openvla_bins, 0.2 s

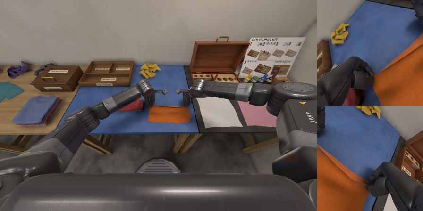R 186 -8 744, 2 76 65, -9 -64 76, 0, tips 15 35 124, 18 50 125, 4 49 125, -13 49 122, -28 51 110. L -46 -6 744, -2 76 64, -12 64 -76, 0, tips 17 -43 122, 21 -57 124, 4 -51 126, -13 -50 121, -28 -52 109. Base. Head 0 54. Camera 625, 0 -58 -82

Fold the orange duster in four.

128 126 129 129 128 128 67 127 114 131 129 143 130 128 137 129 128 137 128 129 138 128 128 128 128 128 128 128 0 128 128 128 128 128 128 128 128 128 128 128 128 128 128 128 128 128 128 128 128
